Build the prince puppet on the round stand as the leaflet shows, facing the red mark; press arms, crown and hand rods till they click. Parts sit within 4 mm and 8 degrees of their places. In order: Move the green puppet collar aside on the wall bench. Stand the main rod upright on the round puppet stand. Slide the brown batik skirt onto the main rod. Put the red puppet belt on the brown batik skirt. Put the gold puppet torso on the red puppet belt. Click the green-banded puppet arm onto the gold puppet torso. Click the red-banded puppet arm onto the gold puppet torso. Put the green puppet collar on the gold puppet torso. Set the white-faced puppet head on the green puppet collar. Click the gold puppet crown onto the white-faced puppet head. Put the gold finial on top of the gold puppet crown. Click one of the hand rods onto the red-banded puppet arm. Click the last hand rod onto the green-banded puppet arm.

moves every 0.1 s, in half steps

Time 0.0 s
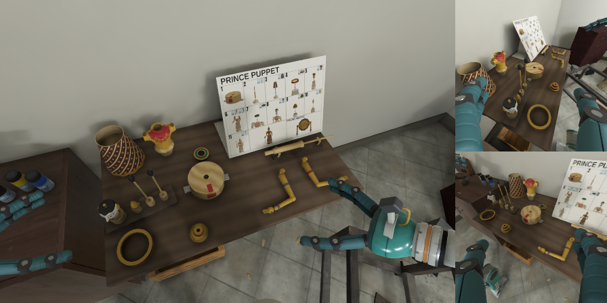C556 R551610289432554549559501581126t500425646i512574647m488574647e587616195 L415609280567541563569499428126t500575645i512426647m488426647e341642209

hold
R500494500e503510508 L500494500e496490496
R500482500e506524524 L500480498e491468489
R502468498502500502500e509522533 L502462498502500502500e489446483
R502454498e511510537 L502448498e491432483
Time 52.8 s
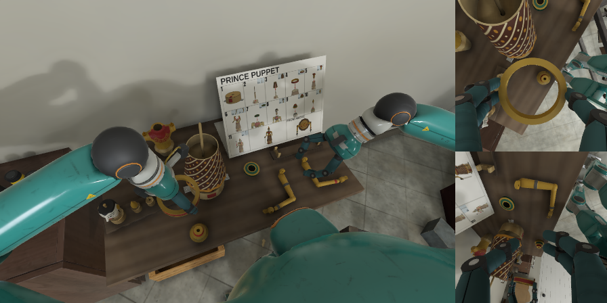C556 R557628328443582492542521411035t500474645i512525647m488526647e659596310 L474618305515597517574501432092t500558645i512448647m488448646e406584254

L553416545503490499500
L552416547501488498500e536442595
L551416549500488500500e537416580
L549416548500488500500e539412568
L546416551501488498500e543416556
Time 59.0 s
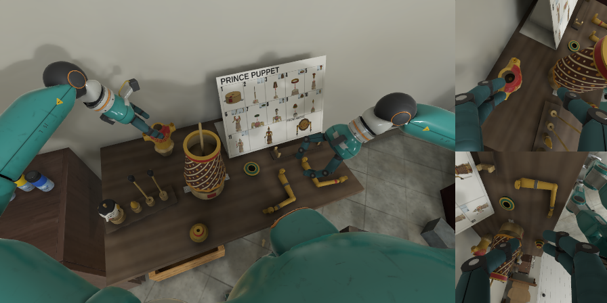C556 R557628329443582493542521412035t500474645i512525647m488526647e659596309 L444624357542586529567492426079t500549646i512453647m488453647e410579266

L462570543515508497500
L479560532516508499500m500499500
L492544520513506500500
L499520511509502500500
hold
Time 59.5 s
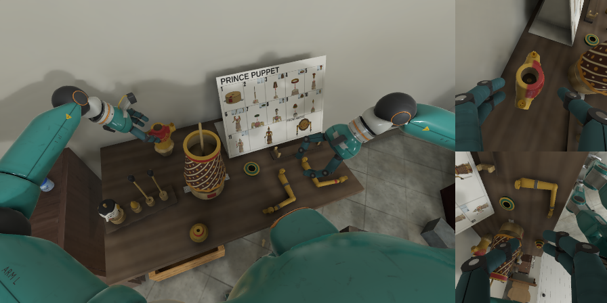C556 R557628329443582493542521412035t500474645i512525647m488526647e659596309 L438637365545582536562500422080t500549646i512453647m488452647e413589269

hold
L500500500
L502502501
L508512506
L514522512499502502500
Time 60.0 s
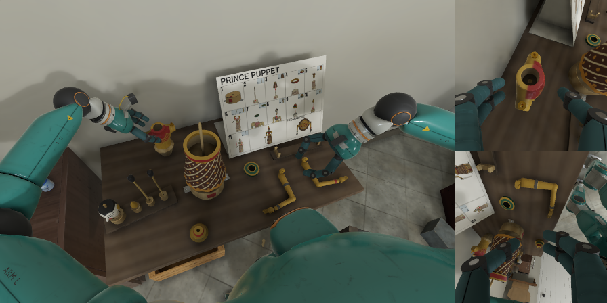C556 R557628329443582493542521412035t500474645i512525647m488526647e659596309 L439638365545582536562500422080t500549646i512453647m488452647e413589269

L516530513
L516530513t500496500i500504500m500504500
L514528512t500495500i500505500m500505500
L511520510
L506512505t500497500i500505500m500505500
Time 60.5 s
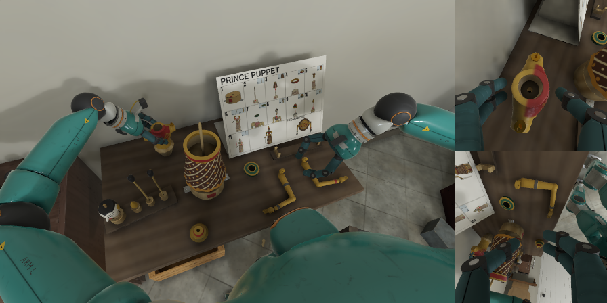C556 R557628329443582493542521412035t500474645i512525647m488526647e659596309 L443645368545582535561500421072t500545646i512456647m488456647e416593273

L502504501t500498500i500505500m500505500
Lt500497500i500505500m500505500
Lt500496500i500505500m500505500
Lt500495500i500505500m500505500
Lt500495500i500505500m500505500
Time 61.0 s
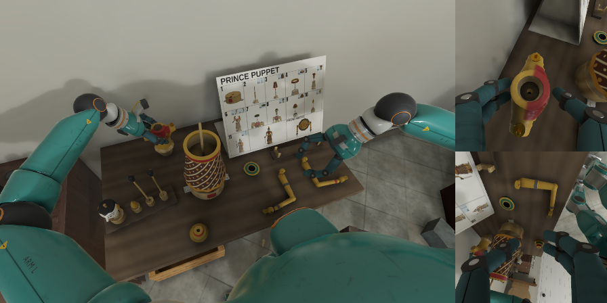C556 R557628329443582493542521412035t500474645i512525647m488526647e659596309 L443646369545582536562501421061t500541646i512463647m488462647e416593273

Lt500495500i500505500m500505500
Lt500495500i500505500m500505500
Lt500495500i500505500m500505500
Lt500500499i500505500m500500499
Lt500499500i500501500m500501500
Lt500488498i500508498m500509498
